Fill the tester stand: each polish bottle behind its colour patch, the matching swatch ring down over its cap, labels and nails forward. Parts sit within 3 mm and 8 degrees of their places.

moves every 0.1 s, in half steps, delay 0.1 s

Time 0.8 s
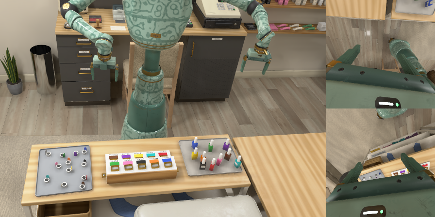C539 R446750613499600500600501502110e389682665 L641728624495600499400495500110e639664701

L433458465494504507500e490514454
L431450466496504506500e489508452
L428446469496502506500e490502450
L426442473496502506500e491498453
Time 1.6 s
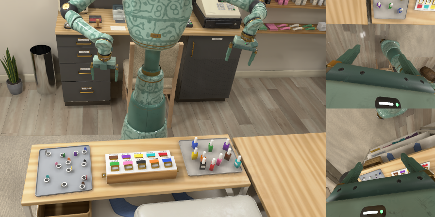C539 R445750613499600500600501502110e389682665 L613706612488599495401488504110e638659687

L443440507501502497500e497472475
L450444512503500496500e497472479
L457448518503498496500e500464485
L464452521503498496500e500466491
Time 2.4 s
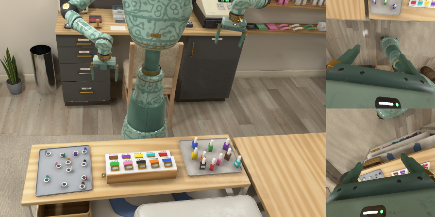C539 R446750613499600500600501502110e389682665 L597685618495600498400495503110e637644679

L484476523503496496500e503484512
L489480518503496496500e503488512
L490484516503498496500e502488508
L491490513501498497500
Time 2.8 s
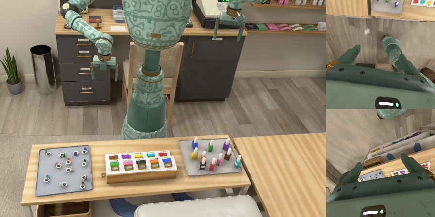C539 R446750613499600500600501502110e389682665 L595681622499600499400499500110e637639679

L491494509
hold
L495498503502500499500
L495498503
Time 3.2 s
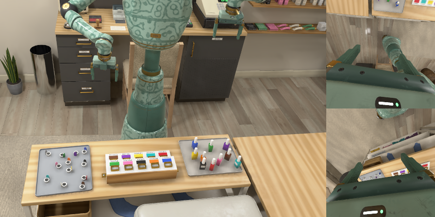C539 R445750613499600500600501502110e389682665 L595680623500600500400500499110e637637679

hold
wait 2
L493498503
L489498505
hold
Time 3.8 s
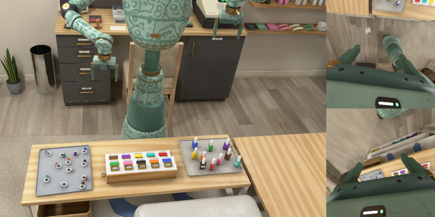C539 R446750613499600500600501502110e389682665 L595680624500600500400500499110e637637679

hold
hold
R480464505499500498500
R465424505
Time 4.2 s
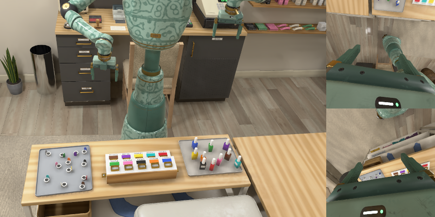C539 R445750613499600500600501502110e389682665 L594679624500600500400500499110e637637679

R457408507
R456410505
R456410505
R457412507
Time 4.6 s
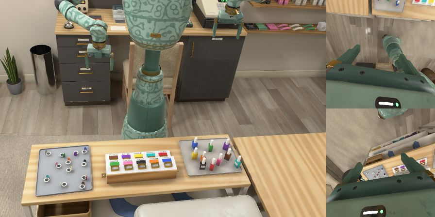C539 R438732614500600499600500502110e381671667 L594679624500600500400500499110e637637679

R457412507
R456410505
R454410506 L493498503
R455412508
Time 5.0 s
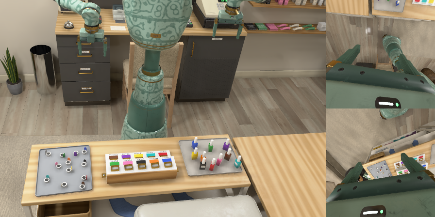C539 R430711614500600499600500502110e375660671 L595680624500600500400500499110e637637679

R457410507
R458412504
R458418504
R462428504
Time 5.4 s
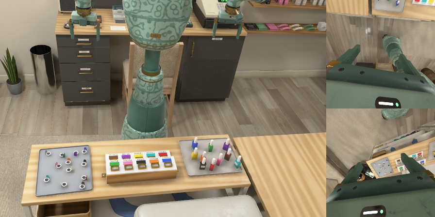C539 R422691614500600499600500502110e372650674 L594679624500600500400500499110e637637679

R474452506
R485478505
R490498502
hold
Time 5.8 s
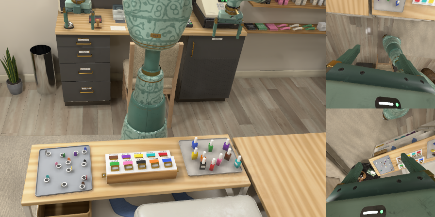C539 R417679615500600500600500502110e371645676 L594679624500600500400500499110e637637679

hold
hold
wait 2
R495506504
R494510505
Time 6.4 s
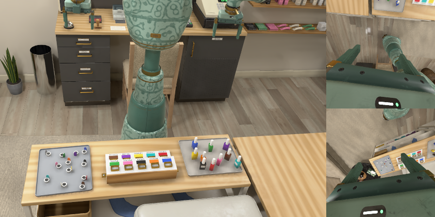C539 R417679615500600500600500502110e371645676 L594679624500600500400500499110e637637679

R492510506
hold
hold
hold
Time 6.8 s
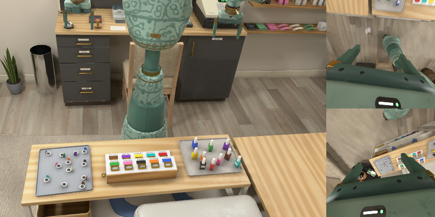C539 R416680615500600500600500502110e371645676 L594679624500600500400500499110e637637679

hold
B502499501
B505498501
B507497502
B510496503
B513494504
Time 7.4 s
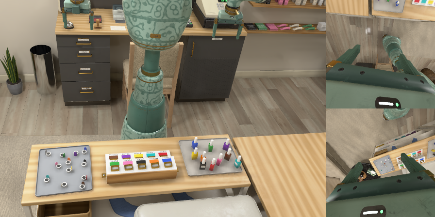C539 R416680613499600500600501502110e370645674 L594679622500600500400500498110e636637678

B515493504
B518493504
B520492505
B522491506
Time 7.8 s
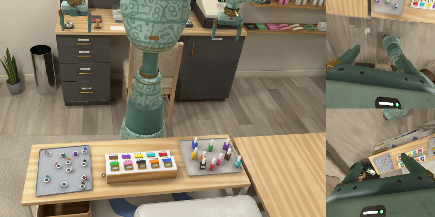C539 R414680606500600500600500503110e368645666 L592679617500600500400500497110e634637673

B524490507
B525489507
B527489507
B528488508
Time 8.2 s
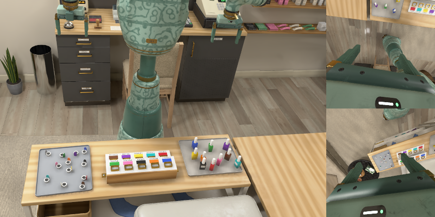C539 R412680594499600500600501505110e364645653 L590679609500600500400500495110e631637665

B529488509
B529488508
B530487508
B530487509
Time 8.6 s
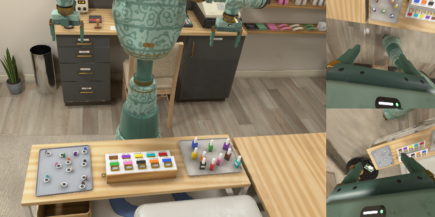C539 R410680579500600500600500508110e361645638 L588679598500600500400500493110e627637656

B530487509
B530487508
B529488508
B528488508
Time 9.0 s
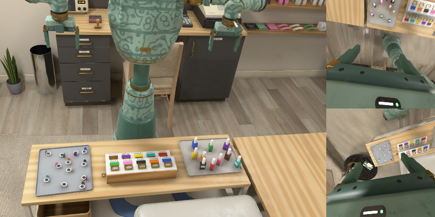C539 R408680564500600500599500510110e358645621 L585679587500600500400500490110e623637646

B527489507
B526489507
B524490507
B522491506
